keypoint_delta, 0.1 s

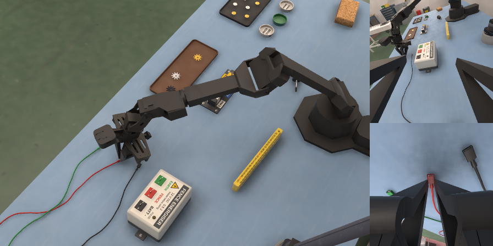R -108 1225 723, -33 93 -14, 50 4 -87, 8. L -66 1019 315, 42 32 85, 79 33 -51, 66. Camera 1242, 5 82 57, 100 -6 0

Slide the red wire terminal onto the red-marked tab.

R511495503506502493497501507 L500500500500500500500500500
